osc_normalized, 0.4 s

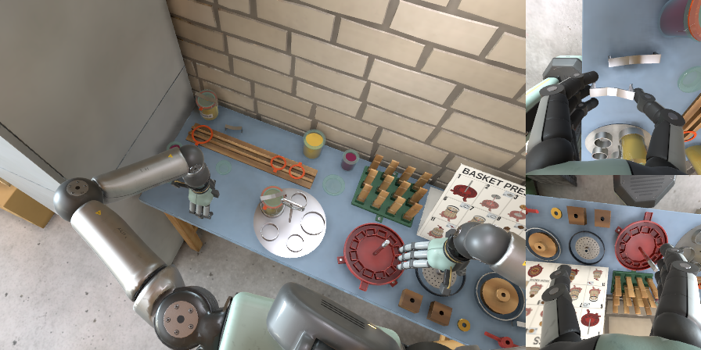R 351 -290 267, -1 0 -100, 0 100 0, 126, tips 0 -75 145, 23 74 147, 0 74 147, -23 74 147. L 438 370 71, -1 0 -100, 100 -7 -1, 59, tips 0 37 145, 23 -30 146, 0 -40 147, -23 -30 146. Base. Camera 50 68 1291, 40 11 -91, 24 -97 -1

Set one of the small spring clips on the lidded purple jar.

[0.000, 0.000, 0.000, 0.000, 0.000, 0.000, -1.00, 0.000, 0.000, 0.000, 0.000, 0.000, 0.000, 0.000, 0.000, 0.000, 0.000, 0.000, 0.000, 0.339, 0.352, 0.287, -0.003, -0.007, 0.145, 0.30, 0.000, -0.014, -0.004, 0.000, 0.009, 0.000, 0.000, 0.017, -0.001, 0.000, 0.004, 0.000, 0.000, 0.000, 0.000]
